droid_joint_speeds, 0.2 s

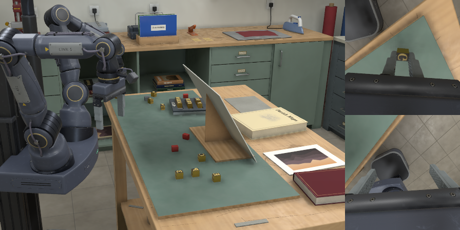R joints 1 -5 -4 90 -20 93 14, 340 -349 1094, -1 0 -100, -35 -94 0, 110. L joints 13 -15 -33 122 -26 58 126, 192 447 911, 0 0 -100, 33 94 0, 23. Torso joints 435. Base. Camera 636 -1588 1587, -8 93 -36, 100 9 0

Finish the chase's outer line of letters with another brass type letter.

[0.00, 0.00, 0.00, 0.00, 0.00, 0.00, 0.00, 0.00, -0.05, -0.15, 0.30, -0.24, 0.01, 0.48, 0.09, 1.00, 0.000, 0.000, 0.000, 0.00]
